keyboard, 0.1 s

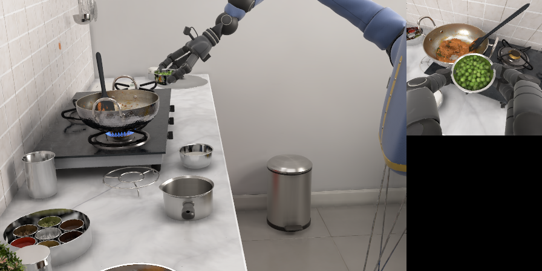R -132 397 1811, -77 58 -26, -33 0 95, 72, tips 0 -51 177, 15 45 178, -15 42 178. Base. Camera 658, -1 32 95, 100 4 0

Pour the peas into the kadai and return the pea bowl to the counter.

> a11 r11 s14 x15
